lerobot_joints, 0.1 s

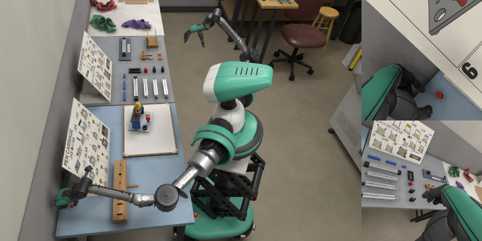R joints 125 93 -71 105 -87 97 -168, 404 -459 329, 0 1 -100, 100 0 0, 96, tips 15 -12 123, 21 106 124, 4 106 125, -13 107 122, -28 104 102. L joints 63 73 -45 65 75 -57 4, 576 605 53, 0 0 -100, -96 -27 0, 15, tips 15 -26 125, 16 -68 126, 6 -44 74, -10 -40 66, -22 -39 60. Torso joints 200. Base. Camera -44 1011 1286, 22 -65 -73, -92 -38 6
{"right_j1.pos": 125.5, "right_j2.pos": 93.4, "right_j3.pos": -70.6, "right_j4.pos": 105.2, "right_j5.pos": -86.9, "right_j6.pos": 97.4, "right_j7.pos": -167.7, "right_grip.pos": 100, "right_thumb_x.pos": 15.0, "right_thumb_y.pos": -12.0, "right_thumb_z.pos": 123.1, "right_index_x.pos": 21.1, "right_index_y.pos": 105.7, "right_index_z.pos": 124.2, "right_middle_x.pos": 3.9, "right_middle_y.pos": 106.3, "right_middle_z.pos": 125.3, "right_ring_x.pos": -12.5, "right_ring_y.pos": 106.7, "right_ring_z.pos": 121.6, "right_little_x.pos": -28.1, "right_little_y.pos": 104.4, "right_little_z.pos": 102.2, "left_j1.pos": 63.0, "left_j2.pos": 73.3, "left_j3.pos": -45.4, "left_j4.pos": 65.5, "left_j5.pos": 75.1, "left_j6.pos": -56.7, "left_j7.pos": 3.8, "left_grip.pos": 16, "left_thumb_x.pos": 15.2, "left_thumb_y.pos": -25.5, "left_thumb_z.pos": 124.7, "left_index_x.pos": 15.6, "left_index_y.pos": -67.9, "left_index_z.pos": 125.8, "left_middle_x.pos": 6.3, "left_middle_y.pos": -43.7, "left_middle_z.pos": 74.3, "left_ring_x.pos": -9.8, "left_ring_y.pos": -40.2, "left_ring_z.pos": 66.0, "left_little_x.pos": -21.5, "left_little_y.pos": -39.1, "left_little_z.pos": 59.8, "t1.pos": 199.7, "forward.pos": 0.0, "left.pos": 0.0, "turn_left.pos": 0.0}

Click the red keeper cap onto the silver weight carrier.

{"right_j1.pos": 125.5, "right_j2.pos": 93.4, "right_j3.pos": -70.5, "right_j4.pos": 105.2, "right_j5.pos": -86.9, "right_j6.pos": 97.4, "right_j7.pos": -167.7, "right_grip.pos": 100, "right_thumb_x.pos": 14.9, "right_thumb_y.pos": -12.0, "right_thumb_z.pos": 123.1, "right_index_x.pos": 21.1, "right_index_y.pos": 105.6, "right_index_z.pos": 124.3, "right_middle_x.pos": 3.9, "right_middle_y.pos": 106.3, "right_middle_z.pos": 125.3, "right_ring_x.pos": -12.6, "right_ring_y.pos": 106.7, "right_ring_z.pos": 121.6, "right_little_x.pos": -28.2, "right_little_y.pos": 104.3, "right_little_z.pos": 102.2, "left_j1.pos": 62.5, "left_j2.pos": 71.0, "left_j3.pos": -45.9, "left_j4.pos": 64.0, "left_j5.pos": 73.4, "left_j6.pos": -54.8, "left_j7.pos": 4.6, "left_grip.pos": 16, "left_thumb_x.pos": 15.4, "left_thumb_y.pos": -25.9, "left_thumb_z.pos": 124.4, "left_index_x.pos": 15.4, "left_index_y.pos": -67.1, "left_index_z.pos": 125.5, "left_middle_x.pos": 6.2, "left_middle_y.pos": -43.9, "left_middle_z.pos": 74.7, "left_ring_x.pos": -9.8, "left_ring_y.pos": -40.2, "left_ring_z.pos": 66.0, "left_little_x.pos": -21.4, "left_little_y.pos": -39.1, "left_little_z.pos": 59.9, "t1.pos": 199.7, "forward.pos": 0.0, "left.pos": 0.1, "turn_left.pos": 0.0}
